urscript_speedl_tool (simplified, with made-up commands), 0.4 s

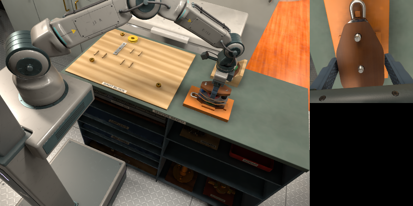R 312 679 675, 0 100 -1, 41 0 91, 75. Base. Camera 1585, 6 76 65, 100 -7 0

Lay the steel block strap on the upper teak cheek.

speedl(in_tool([0.001, 0.000, -0.043, 0.00, 0.00, 0.00]), a=5)
rq_move(81)
set_base([0.000, 0.000, 0.000])
